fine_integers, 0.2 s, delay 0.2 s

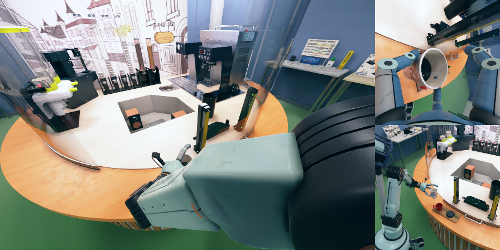R 393 206 163, 80 -38 -47, -17 -89 43, 88, tips 0 -48 147, 57 33 146, -37 20 146. Base. Camera 69 207 612, 79 -3 -62, -3 -100 0
39348,20593,16322,23478,794,12614,8823,0,-4802,14690,5708,3327,14633,-3716,2011,14603,0,0,0

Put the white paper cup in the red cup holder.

34412,14129,16177,23092,-738,11902,9059,0,-4392,14590,5689,3361,14639,-4275,2833,14688,-12,-10,2
